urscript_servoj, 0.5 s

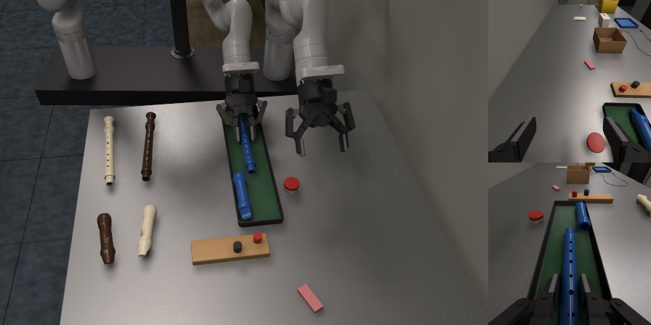R joints 65 51 -8 86 -96 -52 55, 492 206 877, 80 10 -59, 12 -99 1, 28. L joints 37 27 50 120 -129 17 115, 650 367 985, 77 12 -63, 15 -99 0, 85. Camera 1277 170 1649, -66 3 -75, 2 100 3
servoj([1.1405, 0.8947, -0.1363, 1.5072, -1.6732, -0.9012, 0.9625]) # right
rq_move(170) # right
servoj([0.6472, 0.4629, 0.8798, 2.0987, -2.2470, 0.3047, 2.0112]) # left
rq_move(0) # left

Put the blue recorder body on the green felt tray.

servoj([1.1385, 0.8834, -0.1399, 1.5084, -1.6802, -0.9043, 0.9733]) # right
rq_move(152) # right
